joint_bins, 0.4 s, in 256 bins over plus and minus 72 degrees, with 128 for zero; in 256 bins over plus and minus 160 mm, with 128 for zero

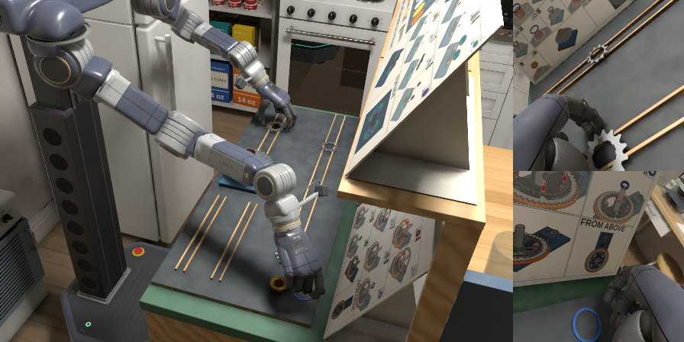R joints -13 54 49 51 -52 -58 25, 670 -339 34, 0 0 -100, 72 -70 -1, 31, tips 16 15 108, 16 79 108, 6 44 74, -10 40 66, -21 39 60. L joints 88 53 -110 113 26 -57 39, 436 269 29, 2 0 -100, -100 0 -2, 69, tips 15 -6 125, 23 -90 125, 6 -89 125, -10 -40 66, -21 -39 59. Torso joints 663. Base. Camera 780 -1077 899, -23 76 -61, 95 30 3

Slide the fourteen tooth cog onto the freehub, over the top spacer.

129 128 128 127 128 128 128 82 128 128 128 128 128 128 128 128 128 128 128 128 128 128 128 128 128 128 128 128 128 128 176 128 125 128 128 131 128 128 132 129 128 128 128 128 128 128 128 128 128 128
